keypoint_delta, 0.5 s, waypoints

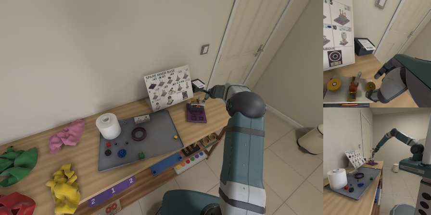R 331 637 716, -22 96 19, 54 -5 84, 20, tips 15 22 125, 15 71 125, 6 43 74. Base. Camera 780, 0 71 70, 100 0 0

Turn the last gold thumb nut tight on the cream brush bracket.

R475504520560509461534511463t500500500i500500500m500500500 B500500500
